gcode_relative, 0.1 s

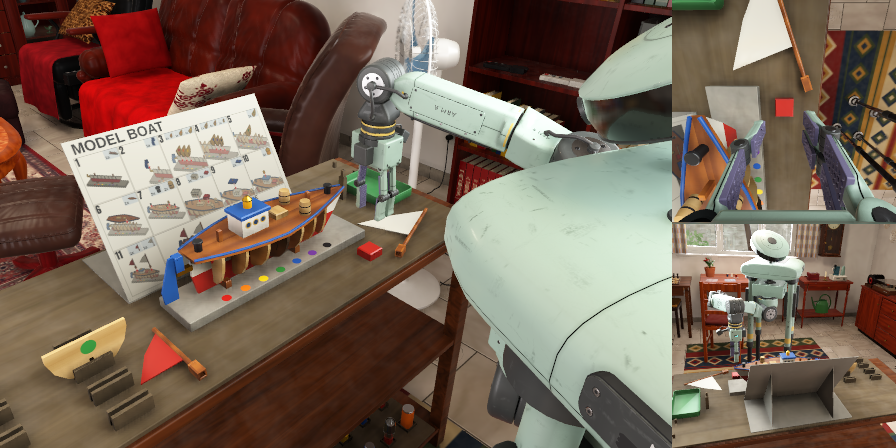R 765 -35 130, 1 1 -100, -91 -41 -1, 47. Base. Camera -100 396 653, 80 -33 -51, -37 -93 2

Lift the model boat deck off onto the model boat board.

G91 G1 X1.3 Y10.4 Z16.4 A-0.1 B0.1 C0.0 S47.4
